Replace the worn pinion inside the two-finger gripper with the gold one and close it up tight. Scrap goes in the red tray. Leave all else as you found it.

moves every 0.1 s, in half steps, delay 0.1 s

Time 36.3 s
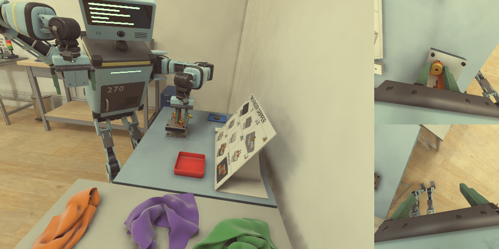C526 R399561436501600499420500441110e325500457 L500609479500600500401500515032e533556550

L500500500500520500500
L500500500500434500500
L500500500500394500500e499496498
L500500500500386500500
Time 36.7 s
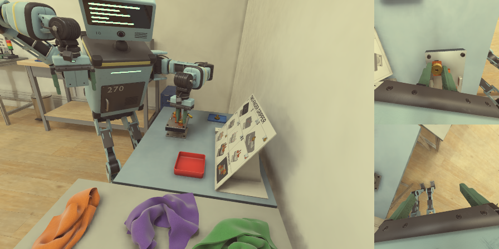C526 R399561436501600499420500441110e325500457 L500609479500600500409500541025e533556550

L500500500500386500500
L500500500501386502500e500498500
L500500500501386502500
L500500500500386500500
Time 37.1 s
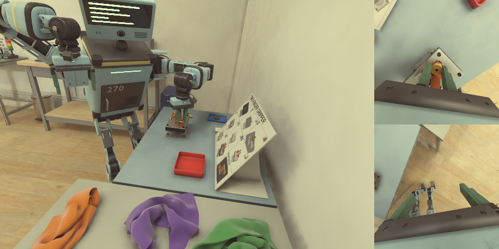C526 R399561436501600499420500441110e325500457 L500609479500600500414500449025e533555550

L500500500500390500500e500496500
L500500500500394500500
L500500500500424500500
L500500500500468500500
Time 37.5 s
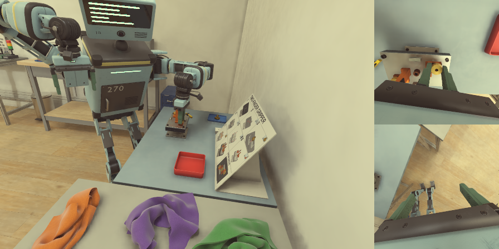C526 R399561436500600499420500441110e325500457 L500609479500600500479500402025e533555550

hold
hold
L500500500500548500510
L500500500500596500507e500498500
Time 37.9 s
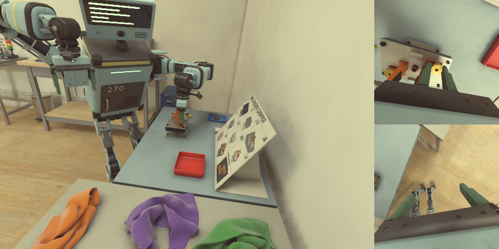C526 R399561436501600499420500441110e325500457 L500609479500600500493500400025e533555550

L500500500500614500500
L500500500500614500500
L500502500500614500500e500500500
L500500500500616500500
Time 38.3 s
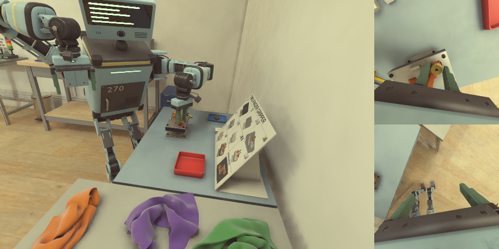C526 R399561436501600499420500441110e325500457 L500609479500600500425500434032e533556550

L500500500500616500500
L500500500500614500500e500498500
L500500500500614500500
L500500500499598498485
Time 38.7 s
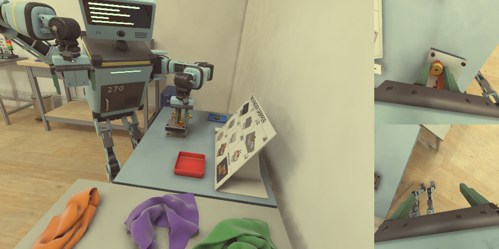C526 R399561436501600499420500441110e325500457 L500609479500600500401500515032e533556550

L500500500500520500500
L500500500500434500500e500494500
L500500500500394500500
L500500500500386500500
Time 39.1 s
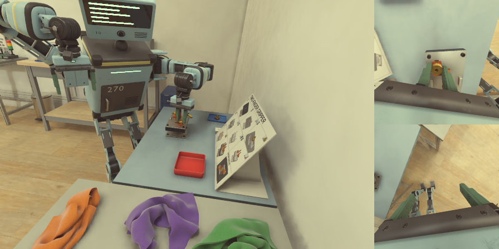C526 R399561436501600499420500441110e325500457 L500609479500600500405500531026e533556550

L500500500500386500500e500498500
L500500500500386500500
L500500500500388500500
L500500500500386500500e500498500
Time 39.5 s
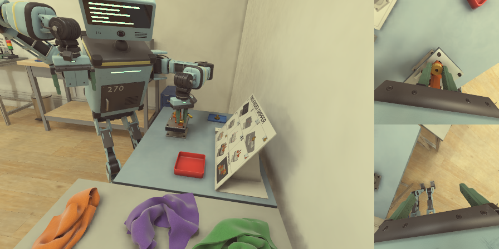C526 R399561436501600499420500441110e325500457 L500609479500600500414500449026e533555550

L500500500498386501500
L500500500498386501500
L500500500500436500510
L500500500500520500506e500494500
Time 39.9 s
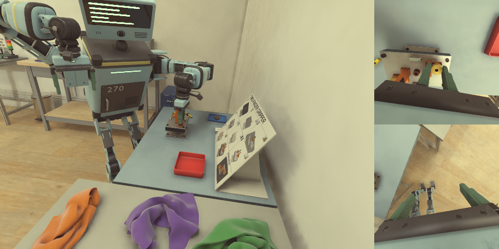C526 R399561436501600499420500441110e325500457 L500609479500600500482500402026e533555550

L500500500500580500500
L500500500500598500500
L500500500500600500500e500500500
L500500500500602500500
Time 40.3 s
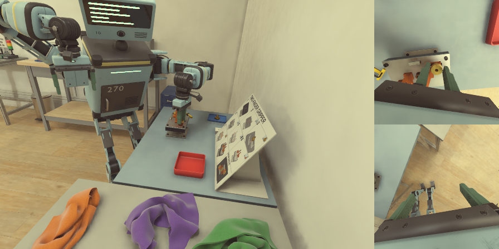C526 R399561436501600499420500441110e325500457 L500609479500600500446500416032e533555550

L500500500500600500500
L500500500500600500500e500500500
L500500500500600500500
L500500500500600500500
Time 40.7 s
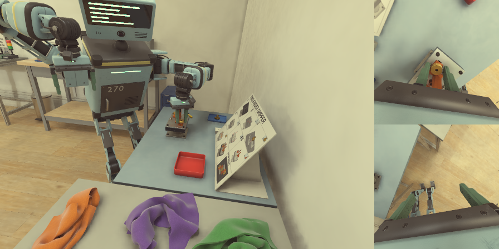C526 R399561436501600499420500441110e325500457 L500609479500600500403500477032e533555550

L500500500500556500485
L500500500500476500500e500494500
L500500500500418500500
L500500500500400500500
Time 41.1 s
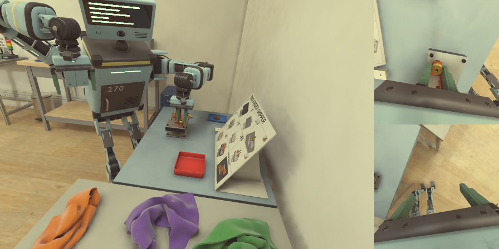C526 R399561436501600499420500441110e325500457 L500609479500600500400500510026e533556550

L500500500500400500500e500498500
L500500500500400500500
L500500500500398500500
L500500500500398500500e500496500
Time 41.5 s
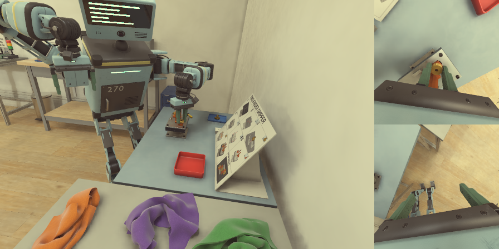C526 R399561436501600499420500441110e325500457 L500609479500600500421500439026e533555550

L500500500500404500500
L500500500500412500500
L500496500498436501500
L500490500498470501500
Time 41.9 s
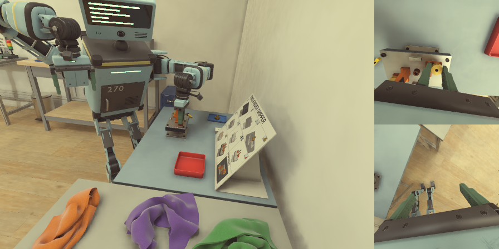C526 R399561436501600499420500441110e325500457 L500609479500600500473500404026e533555550

L500490500
hold
hold
hold
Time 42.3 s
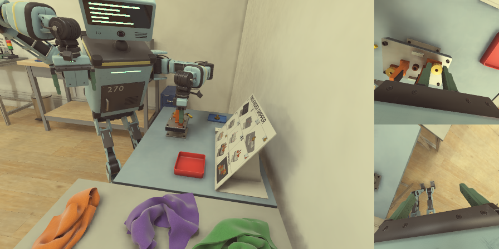C526 R399561436501600499420500441110e325500457 L500608479500600499494499400026e533555550

L500474497500512500500
L505454491500528500500
L520470471500546500500e489478480
L534504450502560499500
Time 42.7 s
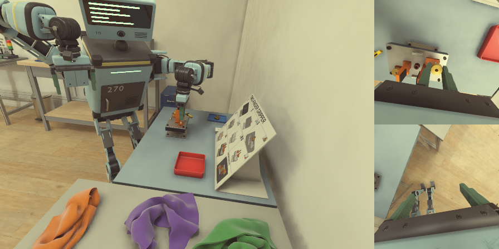C526 R399561436501600499420500441110e325500457 L501602478500600499479499402026e532553550

L543532435500562500500
L543552432500560500500
L539566440499560498500
L531576449499560498500
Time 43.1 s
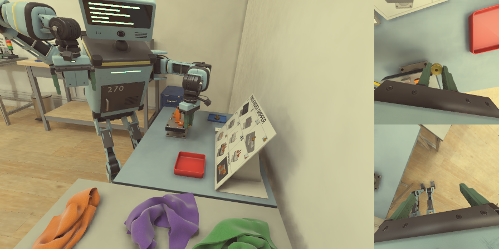C526 R399561436500600499420500441110e325500457 L510610464499600501438500422026e528555541

L522580467499556498500
L513576482499546498500e487532487
L505560493499532498500e493522495
L500540497499520498500
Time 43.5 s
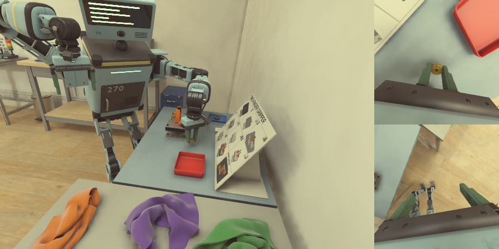C526 R399561436500600499420500441110e325500457 L514626458500600500413500450026e523563535

L500528500
L500522500
L500512500
hold
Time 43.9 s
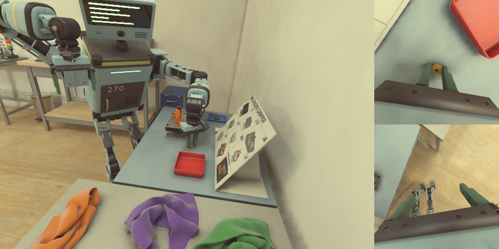C526 R399561436501600499420500441110e325500457 L514632458500600500410500456026e523566534

hold
L500502500500500500514
hold
hold
hold
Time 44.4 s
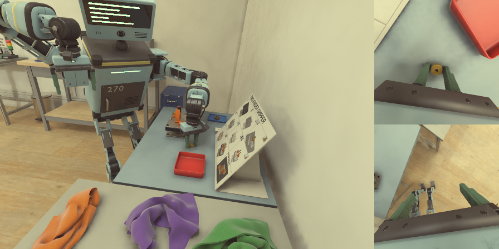C526 R399561436501600499420500441110e325500457 L514632458501600500410500456040e523566534

L500484500500502500500
L500458500500504500500
L498430504500508500500
L493412513501514502500
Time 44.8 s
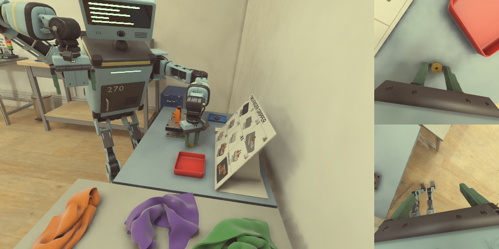C526 R399561436501600499420500441110e325500457 L514628458501600500410500457040e523565535

L487404528501516502500e519450523
L481410543500518500500e526450538
L475420558500518500493e528460544
L470430571500516500500e529464551
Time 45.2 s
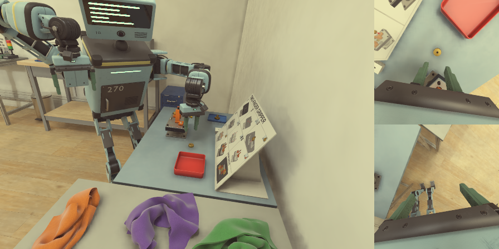C526 R399561436501600499420500441110e325500457 L511608463500600500405500468040e527555540

L465436577501516502500
L464438580501516502500
L464438580503516500500
L464438580503518500500
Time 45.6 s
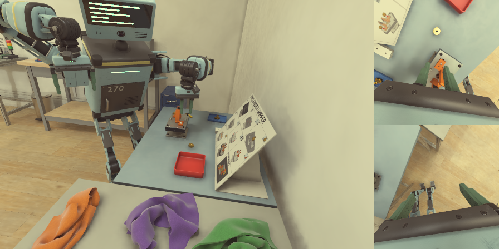C526 R399561436501600499420500441110e325500457 L505595477500600499402500478033e533548552

L463440578501518502500
L463442581501516502500e510470548
L465470577501520502500
L470516568500524500500
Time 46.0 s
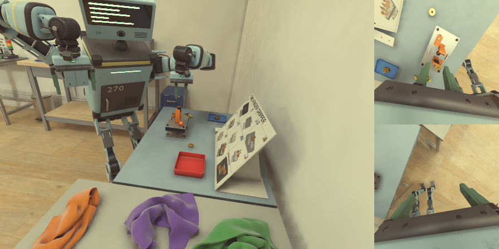C526 R399561436501600499420500441110e325500457 L497580497500600499400500492033e536542562

L479560548503524500500
L491586520503520500500
L497586505501516502500
L498568501501512502500
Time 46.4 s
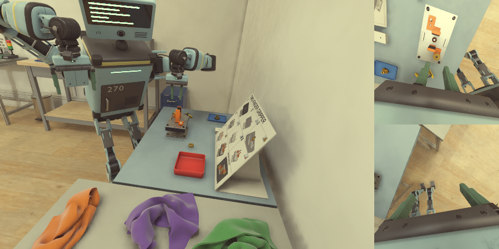C526 R399561436501600499420500441110e325500457 L492590507500600500400501509033e538548568

L500542500500506500500e501516502
L500520500e500504500
Le500500500
hold
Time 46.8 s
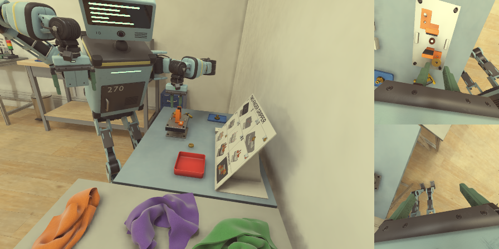C526 R399561436500600499420500441110e325500457 L492601507500600500401500515033e539552569

hold
L502520499500534500500
L503540497500564500500
L502544499500562500500
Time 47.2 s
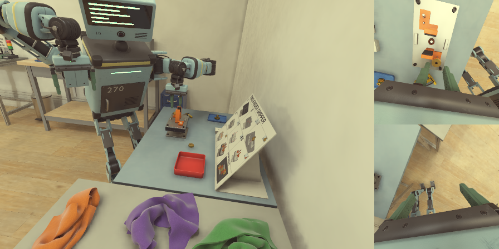C526 R399561436501600499420500441110e325500457 L492602507500600500403500524033e539553569

L500536497500534500484
L499520498500474500500e500504500
L500506500500416500500e500496500
L501502502500390500500
